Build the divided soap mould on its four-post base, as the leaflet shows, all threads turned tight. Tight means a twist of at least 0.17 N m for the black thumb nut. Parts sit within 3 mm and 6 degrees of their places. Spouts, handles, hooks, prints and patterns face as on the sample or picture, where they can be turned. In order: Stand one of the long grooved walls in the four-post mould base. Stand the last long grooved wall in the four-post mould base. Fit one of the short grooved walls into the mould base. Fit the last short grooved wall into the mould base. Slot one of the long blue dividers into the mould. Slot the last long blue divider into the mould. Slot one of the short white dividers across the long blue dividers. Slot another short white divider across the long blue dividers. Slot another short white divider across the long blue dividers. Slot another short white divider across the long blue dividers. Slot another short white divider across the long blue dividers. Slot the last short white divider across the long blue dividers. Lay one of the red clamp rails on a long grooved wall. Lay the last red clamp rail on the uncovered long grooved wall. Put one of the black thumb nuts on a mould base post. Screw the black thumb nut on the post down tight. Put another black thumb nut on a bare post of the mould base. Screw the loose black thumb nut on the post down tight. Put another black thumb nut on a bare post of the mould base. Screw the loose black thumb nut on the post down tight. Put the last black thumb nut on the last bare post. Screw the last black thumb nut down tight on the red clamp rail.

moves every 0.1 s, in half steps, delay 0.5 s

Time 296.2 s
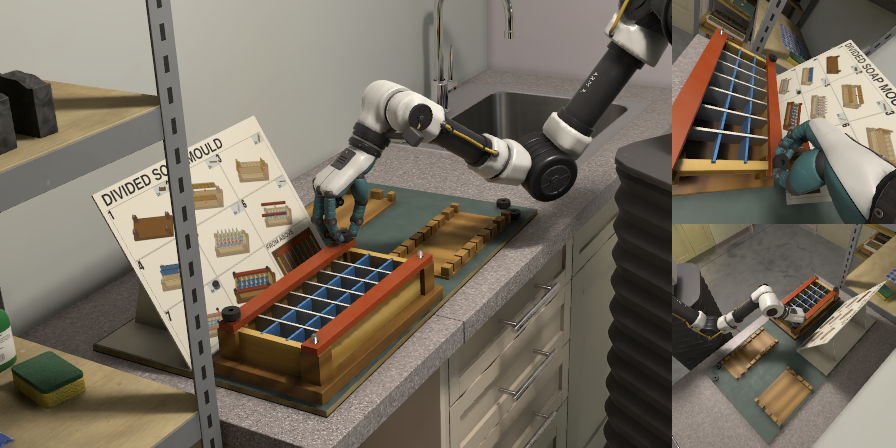C523 R492676657500600499412499453017t514531624i524561625m506564625r490542556l478541551e579665691

Rt515523492m499485494
hold
Rt516523492
R502500505t509513496i498496498m499492497
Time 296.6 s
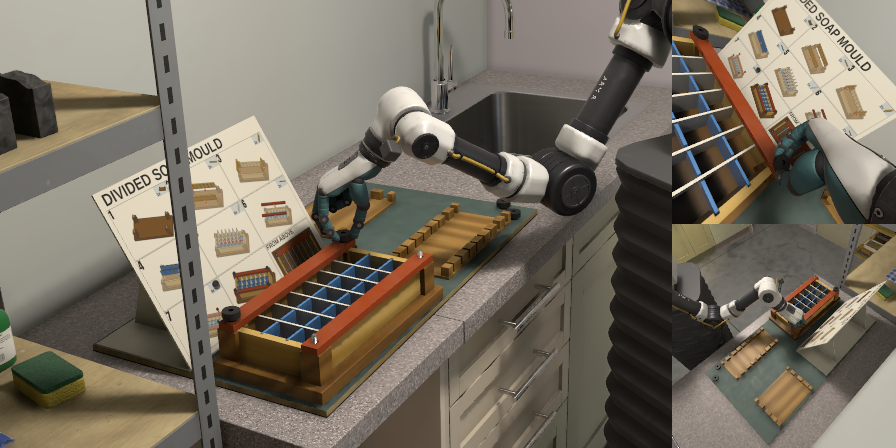C523 R492676656500600499400500507016t509531624i525559625m507565625r490542556l478542551e584666675

R502498505t500501500i500499500m499499500
R502494505t499498500i500502500m499502500
R503492507t500497500i500504500m500504500
R503490507t502491500i501512500m500509500r500499502l500499501
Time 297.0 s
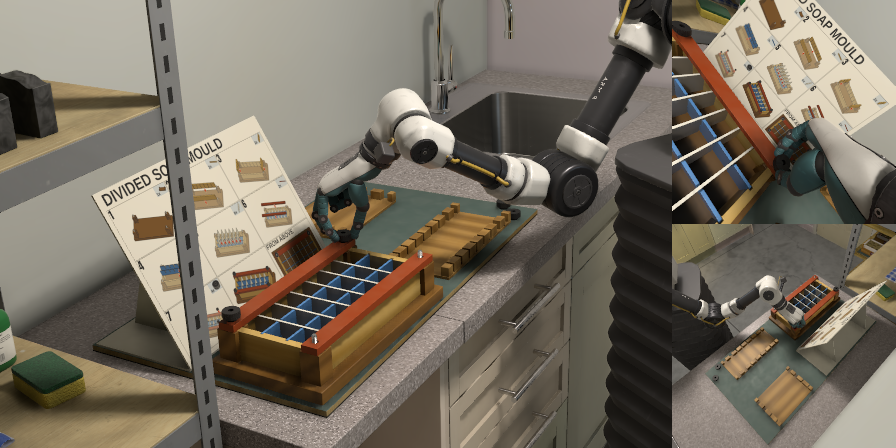C523 R492676656499600499401500517016t509531624i525559625m507565625r490543556l478542551e584665672

R502484505503502501500t505490500i499515500m500508500r500499504l501498503
R501478506t505493500i498514500m500504500r500498507l501498506
R498474505502496499500t504498501i498505501r500499506
R493474519502490499500i499499501
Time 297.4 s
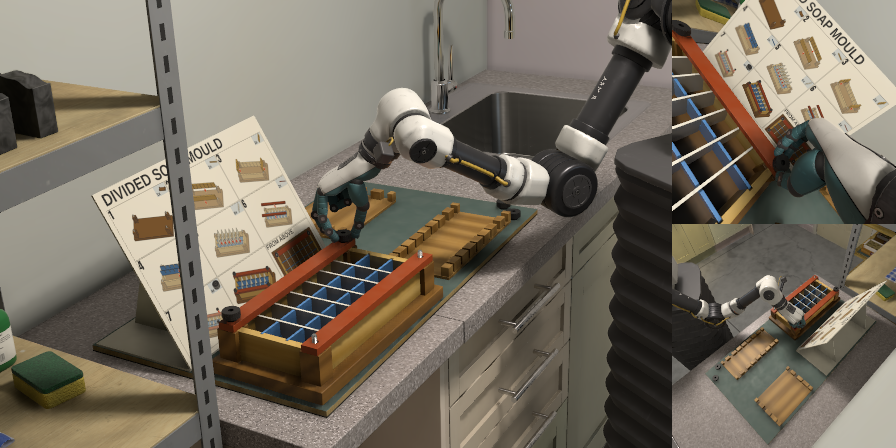C523 R492676656500600499402500517019t508529624i525560625m506566626r490543556l478542551e584665672

R483478541500484500500t502501500r500500502l500500502
R478484554500482500500i500498500r500500502l500500502
R479492547500484500500r500500502
R488496527500490500500r500500502
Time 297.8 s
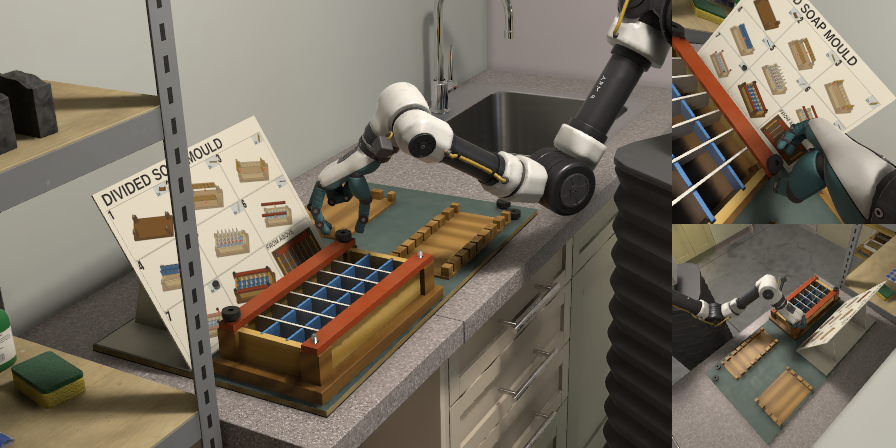C523 R491674658499600500402499519039t512520624i525574625m506574625r490541560l478540554e583665672

R498498510l501500501
hold
R503496497
hold
